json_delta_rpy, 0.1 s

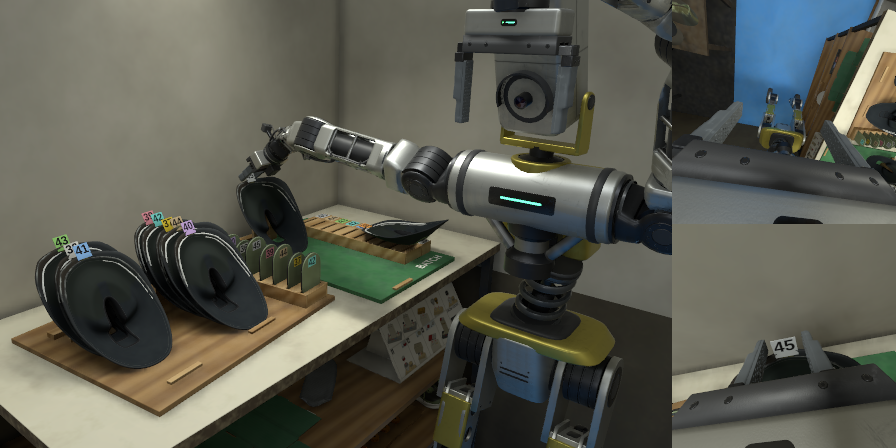R -94 -918 212, 1 -80 -61, -100 -2 0, 48. L 395 85 531, 0 0 -100, 0 -100 0, 110. Base. Camera 1068 374 628, -73 -60 -31, -64 77 1

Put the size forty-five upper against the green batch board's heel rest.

{"right": {"grip": 0.53}}
